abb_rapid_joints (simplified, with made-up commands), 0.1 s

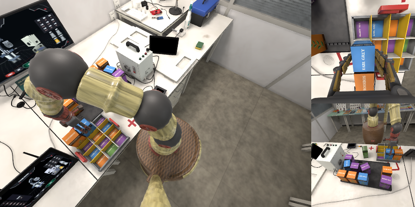R joints -20 15 36 92 1 36 -64, 539 191 147, 0 1 -100, -99 10 0, 74. Torso joints 234. Base. Camera 10 141 955, 23 -38 -89, -85 -53 0
MoveAbsJ [-20.3,15.4,36.3,92.2,0.6,35.7,-64.4], v10, fine, tool0;
g_MoveTo 73.7;
Set_torso [234.0];
Set_base [0.0,0.0,0.0];

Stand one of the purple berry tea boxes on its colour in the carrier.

MoveAbsJ [-20.2,13.1,34.9,93.0,0.6,38.7,-64.4], v150, fine, tool0;
Set_base [0.0,-0.1,0.0];
